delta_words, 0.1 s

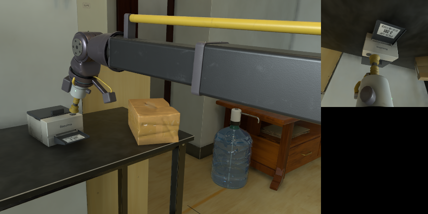R -227 212 690, -34 89 30, -27 21 -94, 40. Camera 1087, 1 27 96, 100 -3 0

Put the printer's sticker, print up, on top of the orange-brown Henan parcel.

R right 6 down 12 near 18 tipnear 6 tipright 7
